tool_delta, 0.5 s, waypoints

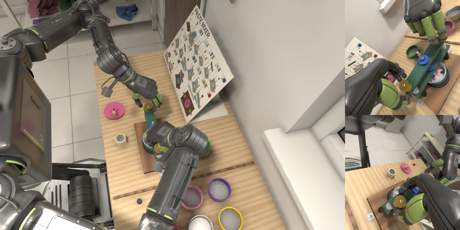R -32 756 344, -3 100 3, -73 -4 68, 38, tips 14 20 124, 24 73 125, 6 73 126, -10 40 66, -22 39 59. L -77 757 511, 3 100 -1, -98 3 21, 38, tips 15 -21 124, 24 -74 126, 6 -73 125, -10 -41 65, -21 -39 60. Base. Camera 916, 2 85 53, 100 -2 0

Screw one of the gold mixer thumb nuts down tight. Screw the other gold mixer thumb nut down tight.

R499501500501502450486t501504500i500489500m500489499r499500500l500500500 L500498500500499449489t500496500i500507500m500507500r500500500l501500500 B500500500
